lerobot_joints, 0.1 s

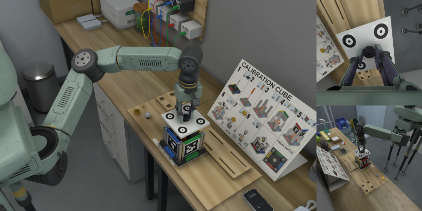R joints -46 114 79 89 65 101 57, 736 -27 209, 0 0 -100, -97 26 0, 30. Torso joints 550. Base. Camera 250 -649 985, 37 63 -68, 86 -50 1
{"j1.pos": -46.3, "j2.pos": 114.4, "j3.pos": 78.7, "j4.pos": 89.2, "j5.pos": 65.4, "j6.pos": 100.5, "j7.pos": 57.2, "grip.pos": 25, "t1.pos": 550.5, "forward.pos": 0.0, "left.pos": 0.0, "turn_left.pos": 0.0}

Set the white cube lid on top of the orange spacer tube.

{"j1.pos": -46.4, "j2.pos": 114.2, "j3.pos": 78.8, "j4.pos": 89.6, "j5.pos": 65.6, "j6.pos": 100.2, "j7.pos": 57.0, "grip.pos": 17, "t1.pos": 550.5, "forward.pos": 0.0, "left.pos": 0.0, "turn_left.pos": 0.0}
